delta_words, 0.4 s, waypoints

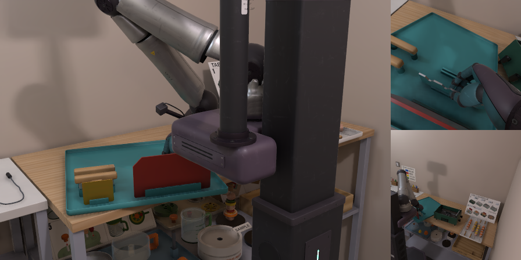R -85 460 1159, -26 95 -17, -32 9 94, 0, tips 15 39 124, 23 54 125, 5 54 125, -9 41 58, -21 40 52. Base. Camera 520, 0 29 96, 100 1 0

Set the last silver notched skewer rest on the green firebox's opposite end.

R left 11 away 20 ccw 3 open 1t501516494i499493497m500491495r499501499l500502498
